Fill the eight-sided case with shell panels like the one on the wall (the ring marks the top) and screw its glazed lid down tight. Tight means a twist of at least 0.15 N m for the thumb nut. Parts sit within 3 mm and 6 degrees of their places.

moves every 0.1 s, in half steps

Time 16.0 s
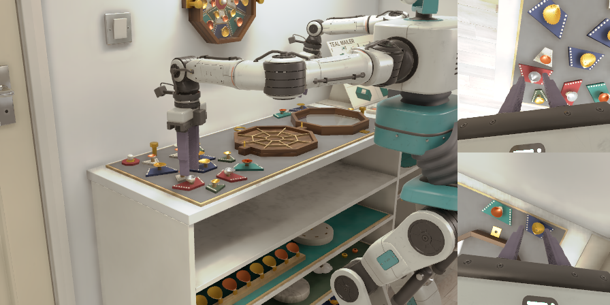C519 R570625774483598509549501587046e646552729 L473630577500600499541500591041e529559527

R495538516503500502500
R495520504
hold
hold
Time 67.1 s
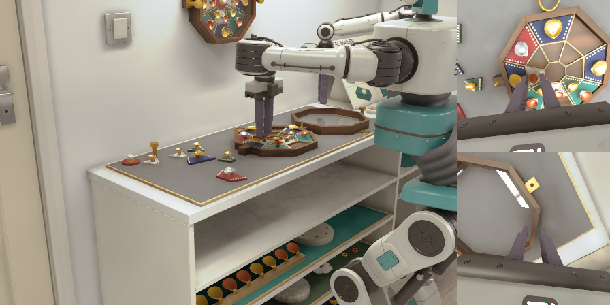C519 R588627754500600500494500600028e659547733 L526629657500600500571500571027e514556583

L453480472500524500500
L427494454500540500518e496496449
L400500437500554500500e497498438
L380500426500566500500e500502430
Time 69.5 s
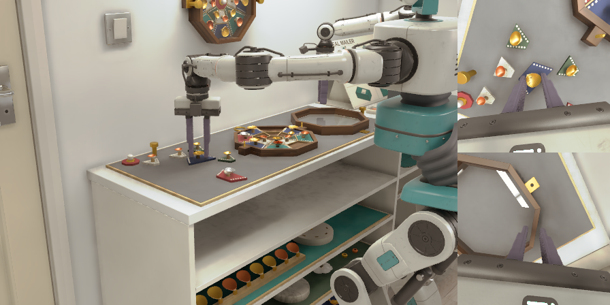C519 R588627754500600500494500600028e659548733 L476637626500600500599500490033e514561562

hold
L500496500
L502484501500500500495e498488499
L506468502e501480498
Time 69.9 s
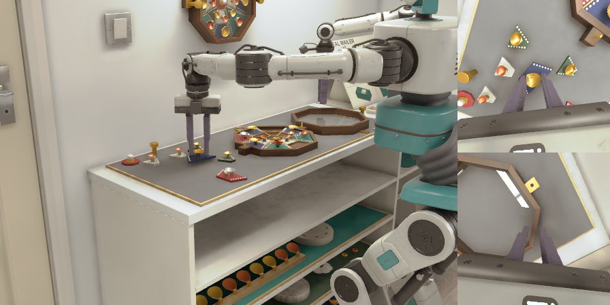C519 R588627754500600500494500600028e659547733 L477634626500600500599500490033e514560562

L524452508500498500500
L551444516500496500500
L585452527500494500500
L615470534500492497500
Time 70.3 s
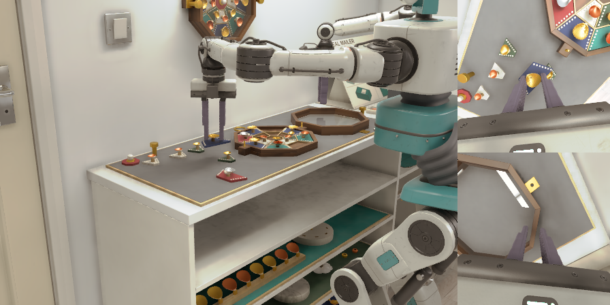C519 R588627754500600500494500600028e659547733 L491624631499600500600501493033e515556559

L634486542500490497500
L642496545500488497500e497490528
L646500546500488497500e496486542
L646500546500488497500
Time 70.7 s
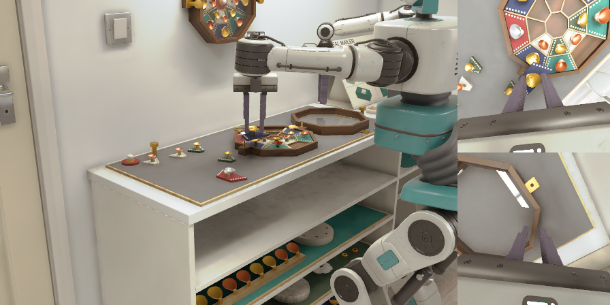C519 R588627754500600500494500600028e659547733 L522622641499600500600501502033e514554565

L645502544500490497500
L637502544501490498500
L613502536501492498500
L585502527500494497500e507492560
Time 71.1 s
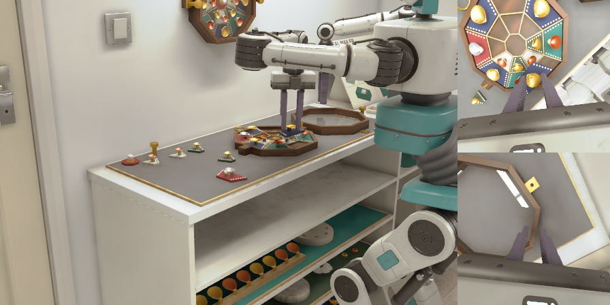C519 R588627754500600500494500600028e659547733 L547623648498600500600502509033e514553581

L551510516
L521518509501498498500
L506528502
L500530500
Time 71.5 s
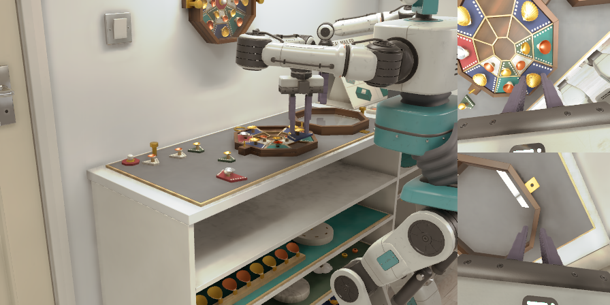C519 R588627754500600500494500600028e659547733 L554626650500600500599500511033e515554586

L499518502
hold
hold
hold
L501506498
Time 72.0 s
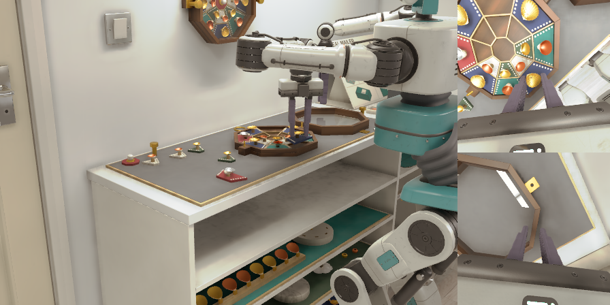C519 R588627754500600500494500600028e659547733 L554629651500600500599500510033e515555586

L500514497
L501516496
L504514495
L504514498
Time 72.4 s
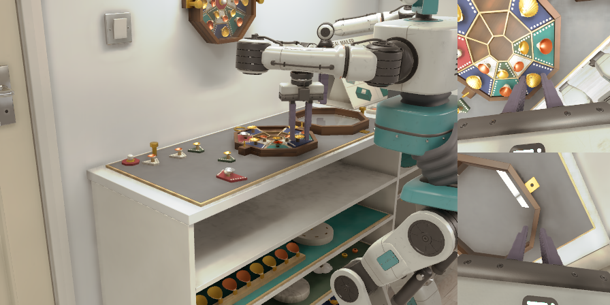C519 R588627754500600500494500600028e659547733 L554632650500600500599500511033e515557586

L500514500500498500510
L499510502500500500506
hold
hold
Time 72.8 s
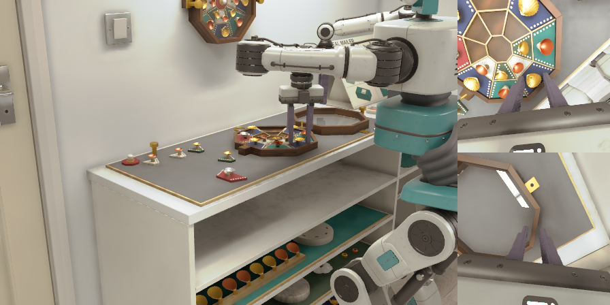C519 R588627754500600500494500600028e659547733 L554634650500600500599500511043e515558586

hold
hold
L500496500
L500484500
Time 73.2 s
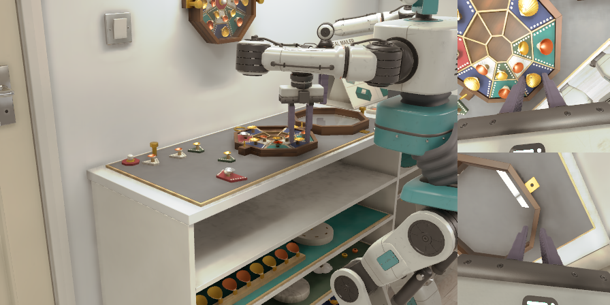C519 R588627754500600500494500600028e659547733 L554633650500600500599500511039e515558586

L498474499
L495470494500502500500
L486472485500508500500
L465482463500522500500
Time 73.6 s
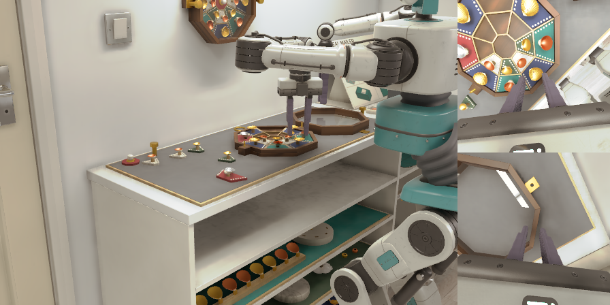C519 R588627754500600500494500600028e659547733 L552627648500600501600500505039e515555584

L443494439498536499503e494496415
L423500416498548499500e500500384
L409500401500558500500e511510363
L403500393500564500500e526512364
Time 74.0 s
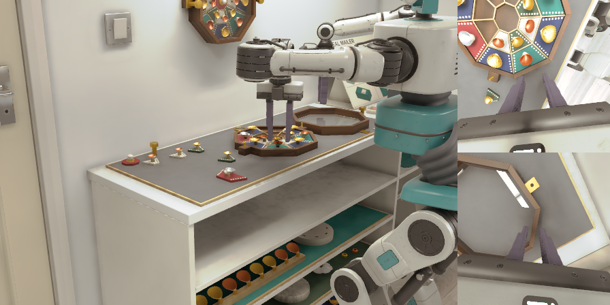C519 R588627754500600500494500600028e659547733 L534626628501600501594500467042e515556559

L399502391499564502500e538510371
L399502391499564502500e545514384
L400500394499564502500e549512402
L405500397499562502500
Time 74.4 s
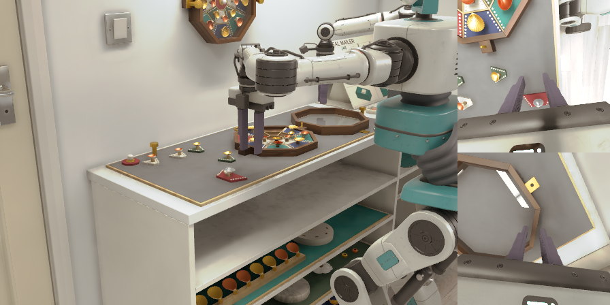C519 R588627754500600500494500600028e659547733 L512627604501600501568500427042e525558532

L415500408499556502500
L435504430499542502500
L455510453499528502500
L477518477499516502500
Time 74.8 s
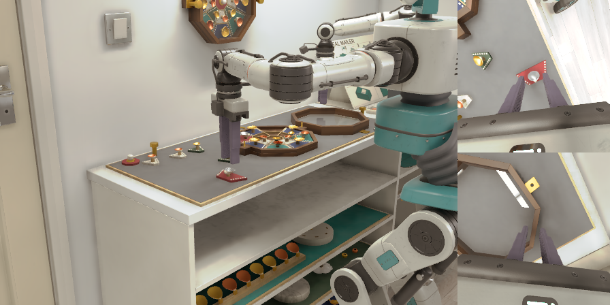C519 R588627754500600500494500600028e659547733 L499628590501600501545500411042e532560523

L492522494
L497514500
L499504502499500502500
L500500500
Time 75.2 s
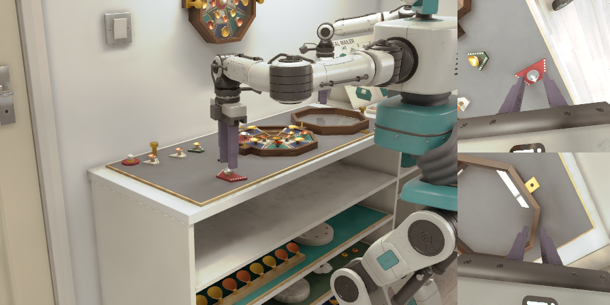C519 R588627754500600500494500600028e659547733 L499631590500600500544500410042e532560523

hold
L500502500
L503510502
L505518504
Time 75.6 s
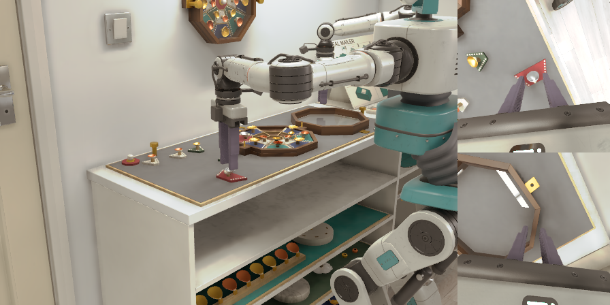C519 R588627754500600500494500600028e659547733 L499632590500600500544500410042e532560523

L503520502
L502520501
L500516500
L500512500500500500482
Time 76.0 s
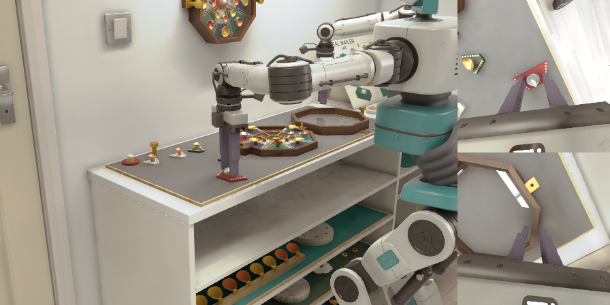C519 R588627754500600500494500600028e659547733 L499636591500600500544500410042e531560523

hold
hold
hold
hold
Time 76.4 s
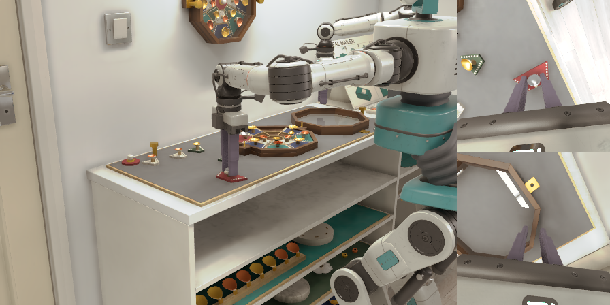C519 R588627754500600500494500600028e659547733 L500637591500600500544500410029e531560523

hold
L499498502
L499486502
L501470506500498500500
L509452522500494500500
